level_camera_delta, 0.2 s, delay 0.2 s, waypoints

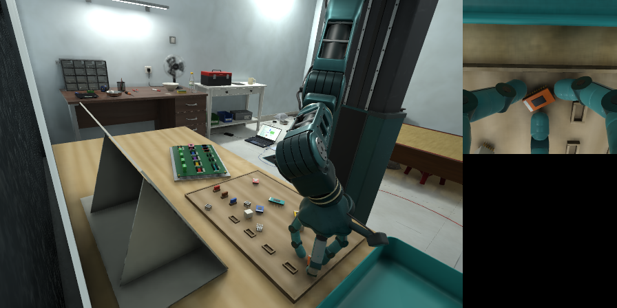R 190 375 360, 0 100 0, -99 0 -16, 31, tips 0 -23 153, 21 12 152, -21 12 153. Base. Camera 400, 3 39 92, 100 -7 0

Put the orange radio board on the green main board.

R500499500500500500473t500511498i494496500m511493499 B500500499
